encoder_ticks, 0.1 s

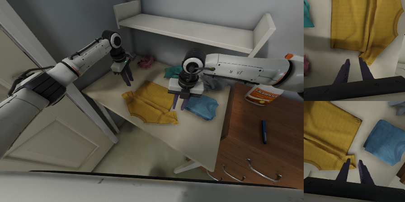R joints 88 32 -93 102 -95 87 -100, 454 -116 882, 4 -2 -100, -16 -99 1, 30. L joints 74 20 -62 57 67 -90 -73, 634 169 882, 12 -11 -99, -96 23 -14, 34. Torso joints 346. Base. Head 3 52. Camera 145 4 1309, 62 3 -78, 5 -100 0
3050,2407,989,3208,965,3034,908,30,2890,2280,1338,2694,2809,1023,1222,34,346,0,0,2048,2082,2634

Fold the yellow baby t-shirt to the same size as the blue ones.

3055,2388,990,3165,959,3036,908,30,2884,2270,1350,2703,2787,1043,1330,34,346,0,0,2048,2083,2633
